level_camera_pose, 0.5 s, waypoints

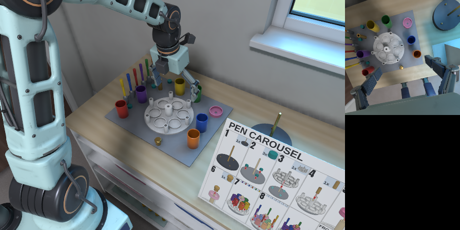R -10 572 624, 8 99 12, 82 0 -57, 133. Base. Camera 822, -3 74 67, 100 4 0
R498643406508599512582500443133 B500500500

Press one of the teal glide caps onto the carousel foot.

R494654436515596522583500444062
